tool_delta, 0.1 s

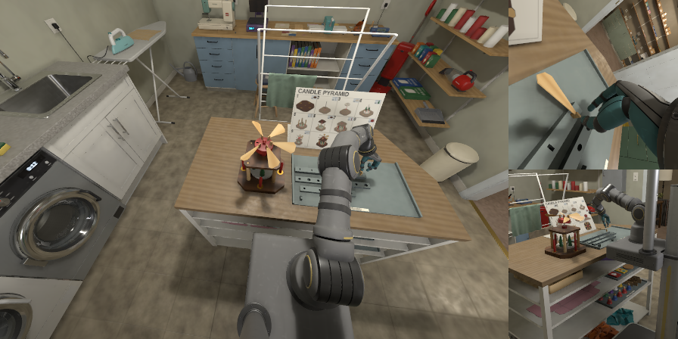R 517 641 458, -3 98 -20, 99 1 -11, 5, tips 13 26 104, 13 52 105, 5 37 62. Base. Camera 709, 0 81 58, 100 0 0

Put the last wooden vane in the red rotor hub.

R500499502499499501501t500499500i500500500m500500500 B500500500
